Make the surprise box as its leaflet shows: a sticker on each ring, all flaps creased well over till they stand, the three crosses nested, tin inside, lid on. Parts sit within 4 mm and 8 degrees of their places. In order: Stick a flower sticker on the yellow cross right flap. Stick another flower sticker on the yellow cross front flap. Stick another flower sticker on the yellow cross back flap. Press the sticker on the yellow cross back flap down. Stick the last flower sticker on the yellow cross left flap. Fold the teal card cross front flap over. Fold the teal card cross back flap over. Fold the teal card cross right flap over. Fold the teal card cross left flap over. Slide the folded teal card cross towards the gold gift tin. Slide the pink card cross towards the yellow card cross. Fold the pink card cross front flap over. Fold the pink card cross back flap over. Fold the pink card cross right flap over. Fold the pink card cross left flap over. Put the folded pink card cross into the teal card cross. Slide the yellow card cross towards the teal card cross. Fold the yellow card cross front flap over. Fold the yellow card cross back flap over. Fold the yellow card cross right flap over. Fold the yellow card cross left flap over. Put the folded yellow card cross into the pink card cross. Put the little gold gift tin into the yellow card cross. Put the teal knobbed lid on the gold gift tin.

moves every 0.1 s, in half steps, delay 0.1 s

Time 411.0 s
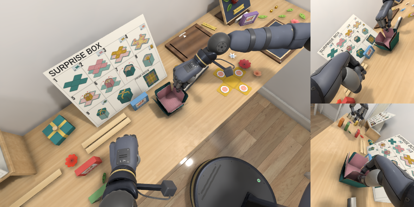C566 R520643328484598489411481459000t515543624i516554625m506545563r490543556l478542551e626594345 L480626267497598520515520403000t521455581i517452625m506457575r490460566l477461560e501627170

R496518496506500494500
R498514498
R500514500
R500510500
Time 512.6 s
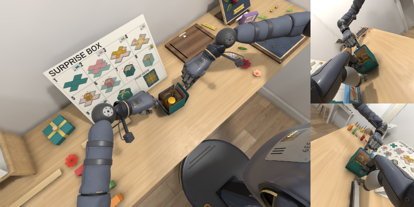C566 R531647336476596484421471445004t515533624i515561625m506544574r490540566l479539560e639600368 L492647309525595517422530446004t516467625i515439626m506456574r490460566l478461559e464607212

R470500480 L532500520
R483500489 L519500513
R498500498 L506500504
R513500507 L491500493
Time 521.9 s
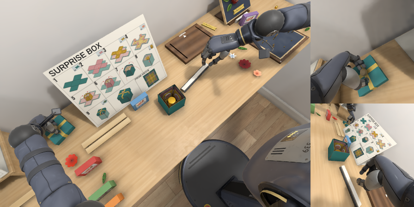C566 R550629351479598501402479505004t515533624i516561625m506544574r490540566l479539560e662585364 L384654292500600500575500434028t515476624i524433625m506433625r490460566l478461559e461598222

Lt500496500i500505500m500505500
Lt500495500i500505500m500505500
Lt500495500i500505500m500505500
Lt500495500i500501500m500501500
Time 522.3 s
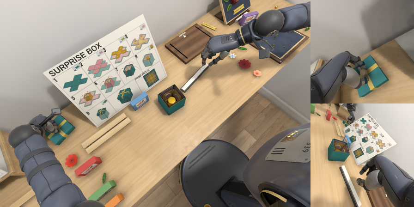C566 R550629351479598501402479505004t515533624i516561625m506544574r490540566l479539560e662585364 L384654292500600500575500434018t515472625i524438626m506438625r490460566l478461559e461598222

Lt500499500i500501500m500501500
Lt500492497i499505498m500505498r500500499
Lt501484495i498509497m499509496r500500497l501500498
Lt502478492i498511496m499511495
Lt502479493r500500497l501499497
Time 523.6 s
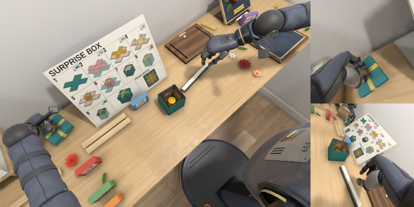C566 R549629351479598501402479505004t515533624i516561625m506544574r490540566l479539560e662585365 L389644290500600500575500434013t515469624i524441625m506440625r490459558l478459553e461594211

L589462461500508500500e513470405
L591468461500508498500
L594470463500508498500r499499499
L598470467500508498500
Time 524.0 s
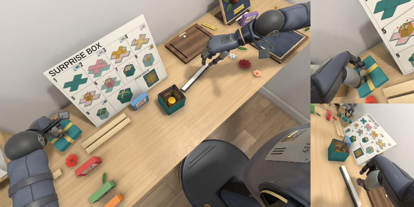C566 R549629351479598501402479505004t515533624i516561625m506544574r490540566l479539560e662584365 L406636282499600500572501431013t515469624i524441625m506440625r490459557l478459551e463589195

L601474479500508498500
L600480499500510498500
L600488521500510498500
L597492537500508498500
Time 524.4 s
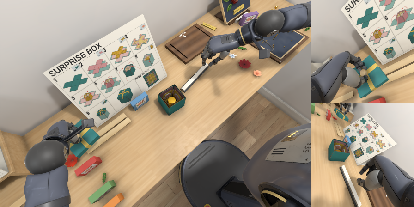C566 R550629351479598501402479505004t515533624i516561625m506544574r490540566l479539560e662584365 L428630278499600500567501426013t515469624i524441625m506440625r490458556l478458551e468584183

L596494545500508498500
L594496547500508498500
L594496545500508498500
L594496545500508498500e482508551
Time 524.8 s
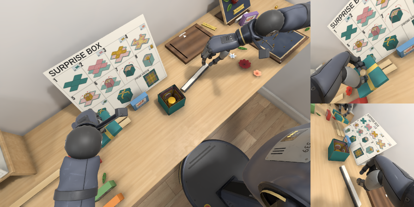C566 R550629351479598501402479505004t515533624i516561625m506544574r490540566l479539560e662584365 L450629287499600500563501422013t515469624i524441625m506440625r490458556l478458551e466586187

L594496547500508500500e480510558
Re496492500 L594496549500508500500
L594498549500508498500
L594496549500508498500
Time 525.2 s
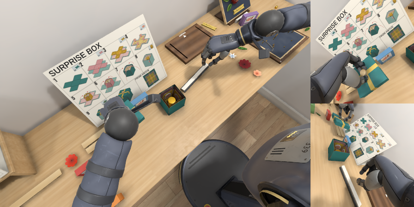C566 R549629351479598501402479505004t515533624i516561625m506544574r490540566l479539560e662583365 L473628299500600500557500418013t515469624i524441625m506440625r490458556l478458551e461590204

L594498549500508500500
L590498552500508500500
L590500556500508500500
L588502558500506500500
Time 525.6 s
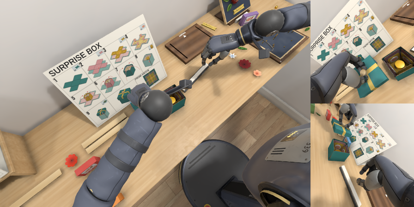C566 R550629351479598501402479505004t515533624i516561625m506544574r490540566l479539560e662584365 L491628309500600500553500415013t515469624i524441625m506440625r490458556l478458551e460594220

L588504558500506498500
L582504552500508498500e527506598
L549502533
hold
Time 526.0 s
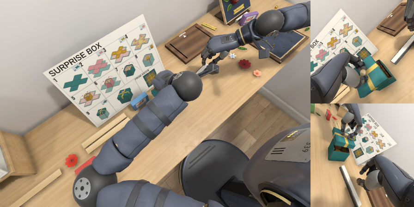C566 R550629351479598501402479505004t515533624i516561625m506544574r490540566l479539560e662584365 L510629321500600500548500412013t515469624i524441625m506440625r490458556l478458551e464597244

R498498498
L498500496
Lt501480493r500499500
hold
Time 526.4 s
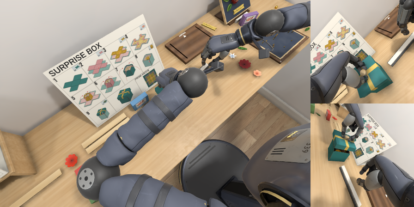C566 R549629351479598501402479505004t515533624i516561625m506544574r490540566l479539560e662584365 L512629322501600500548500412013t515469624i524441625m506440625r490458556l478458551e465597246

L502502500
L502512498502506500500
L502522494504510500500
L500522496
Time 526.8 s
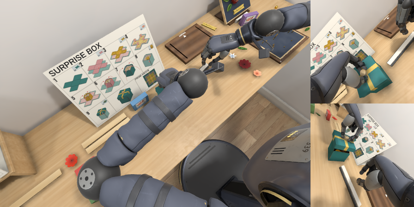C566 R549629351479598501402479505004t515533624i516561625m506544574r490540566l479539560e662584365 L512630323501600501546500411013t515469624i524441625m506440625r490457556l478458551e465597246

L500518498500502498500
L502514500
L500516500
L500518500
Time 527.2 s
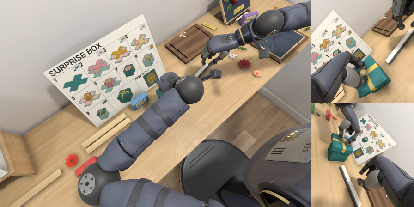C566 R549629351479598501402479505004t515533624i516561625m506544574r490540566l479539560e662584365 L512634322502600501544501410013t515469624i524441625m506440625r490457556l478458551e465600243

L500518500
L500518502
L500518502
L500514502
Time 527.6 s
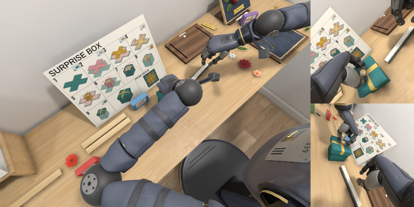C566 R549629351479598501402479505004t515533624i516561625m506544574r490540566l479539560e662584365 L512638322502600501544500410013t515469624i524441625m506440625r490457556l478458551e465602243

L500510500
L500506498
hold
hold
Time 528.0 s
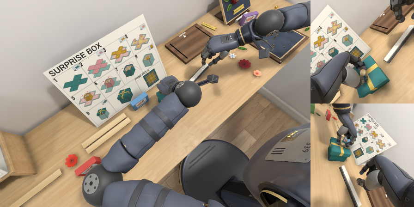C566 R549629351479598501402479505004t515533624i516561625m506544574r490540566l479539560e662584365 L512640322502600502544501410013t515469624i524441625m506440625r490457556l478458551e465603242

Lt501485495i499508497m500507497
Lt500495499i499503499m500502499
L500502500t500501500i500499500m500499500
Lt500502500i500498500m500498500
Lt500503500i500497500m500497500
Lt500504500i500496500m500496500
Lt500512500i500488500m500488500r500501502l500501504
Lt500513500i500490500m500490500r500502506l500501503
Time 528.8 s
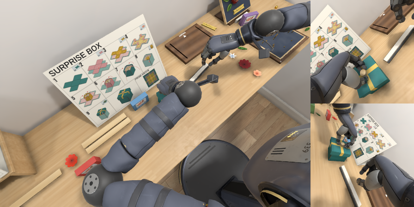C566 R549629351479598501402479505004t515533624i516561625m506544574r490540566l479539560e662584365 L512640322502600501544501410022t515472624i524436625m506435625r490457556l478459551e465603242

Lt500512500m500492500r500501504l501502506
Lt500508500m500495500l501500503
Lr500500502l500500503
Lm501497501l500500502
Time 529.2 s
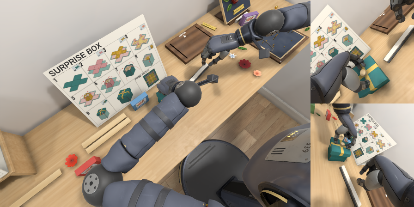C566 R549629351479598501402479505004t515533624i516561625m506544574r490540566l479539560e662584365 L512640322502600501544501410043t515484624i524427625m506426625r490459561l478460556e465603242

Lt500496500i500501500m501500500r500501504l501501503
L500500500t501486499i499505499m500505499r500501502l501501500
L498494498t502477496i499509498m500509498r500500498l501500497
L492460495502504502500t502475495i499510498m499511498l501500497
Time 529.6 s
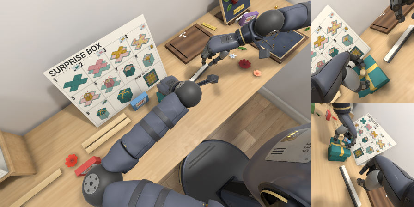C566 R549629351479598501402479505004t515533624i516561625m506544574r490540566l479539560e662584365 L512640322502600501544500410039t515482624i524429625m507426625r490460565l479461559e465603242

L481430487502510502500t499507501i500494501m500497501r500500502l500500502
L462438473504520502500t498516504i501491502m500493502r500501503l500500502e475458438
L445460462508530501500r500500502l500500502e474464396
L433472455508534501500t500506501r500500501l500500501
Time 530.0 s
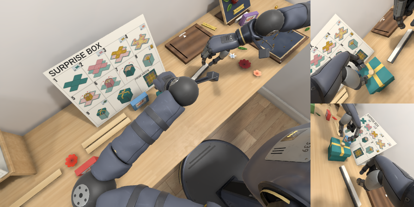C566 R550629352479598501402479505004t515533624i516561625m506544574r490540566l479539560e662584365 L508630319500600503536503407031t515474623i523429625m506429625r490460565l479461559e462597236

L432474453506536502500r500500501
L435474457508536501500r500500501
L435476459508536501500
L433476457508536503500
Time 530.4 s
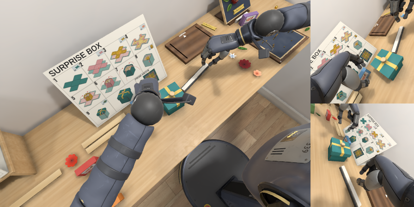C566 R549629351479598501402479505004t515533624i516561625m506544574r490540566l479539560e662584365 L493623310501600509510509401038t515480624i524427625m506426625r490460566l478461559e460591209

L437476459508534503500
L462486475504522502500
L487496493
hold
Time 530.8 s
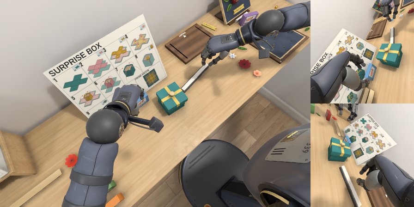C566 R549629351479598501402479505004t515533624i516561625m506544574r490540566l479539560e662584365 L481619302502599514487514402038t515480624i524427625m506426625r490460566l478461559e464587194

hold
Rt500495500i499504500
Rt500487500i499513500
Rt500482500i499518500
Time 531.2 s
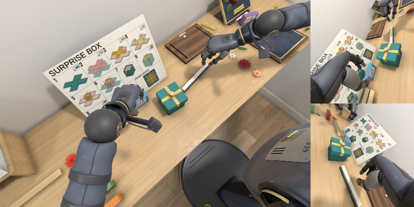C566 R549629351479598501402479505005t515532624i516561625m506544574r490540566l479539560e662584365 L481619302502599514486514402038t515480624i524427625m506426625r490460566l478461559e464587194

hold
Ri500507500
hold
hold
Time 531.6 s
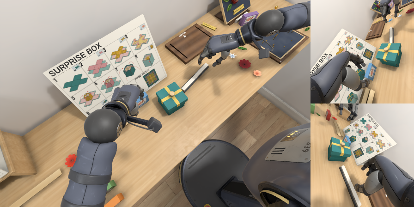C566 R549629351479598501402479505031t515515624i515579625m506544574r490540566l479539560e662584365 L481619302502599514486514402038t515480624i524427625m506426625r490460566l478461559e464587194

hold
hold
hold
hold
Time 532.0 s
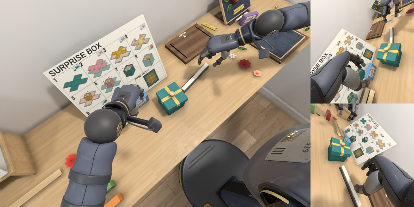C566 R549629351479598501402479505032t515514624i515579625m506544574r490540566l479539560e662584365 L481619302502599514486514402038t515480624i524427625m506426625r490460566l478461559e464587194

hold
hold
hold
hold
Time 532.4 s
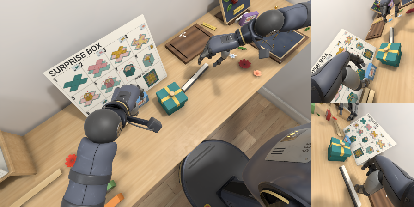C566 R549629351479598501402479505032t515514624i515579625m506544574r490540566l479539560e662584365 L481619302502599514486514402038t515480624i524427625m506426625r490460566l478461559e464587194

done
